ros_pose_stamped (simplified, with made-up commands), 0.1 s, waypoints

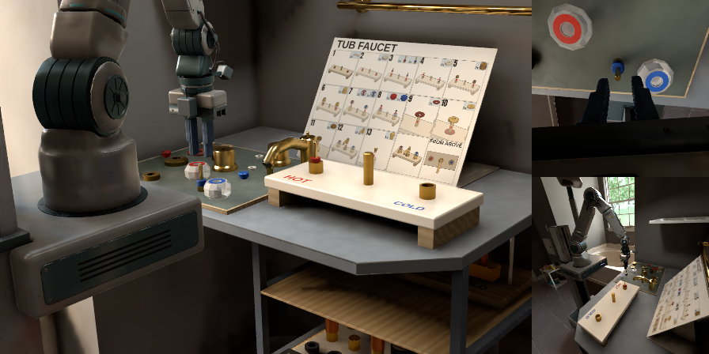R 426 161 96, 0 0 -100, 19 -98 0, 25. Base. Camera -558 -960 496, 69 66 -30, 68 -73 -4
pose: {position: {x: 0.4260, y: 0.1609, z: 0.0965}, orientation: {x: -0.996, y: -0.094, z: -0.001, w: 0.000}}
gripper: {position: 0.0250}
base: {forward: 0.0000, left: 0.0000, turn_left: 0.000}

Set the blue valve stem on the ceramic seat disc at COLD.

pose: {position: {x: 0.4250, y: 0.1626, z: 0.0941}, orientation: {x: -0.996, y: -0.095, z: -0.001, w: 0.002}}
base: {forward: 0.0003, left: 0.0000, turn_left: 0.000}
